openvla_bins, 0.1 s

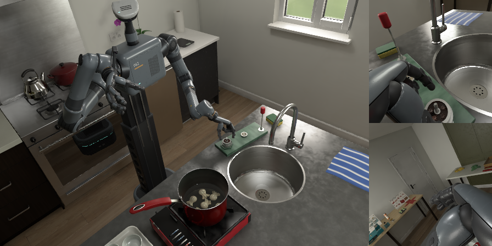R -186 -95 980, 87 47 -14, -42 57 -71, 96, tips 17 -13 122, 29 106 123, 6 107 125, -18 107 121. L 249 80 1628, 16 96 21, -97 19 -16, 38, tips 17 -9 124, 27 -83 125, 6 -44 74, -13 -40 66. Base. Camera 2100, -11 -78 -62

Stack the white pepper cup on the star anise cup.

128 128 128 128 128 128 255 128 128 128 128 128 128 128 128 128 128 128 128 135 120 130 127 122 124 93 128 130 128 128 126 128 128 128 128 128 129 129 128 128 128
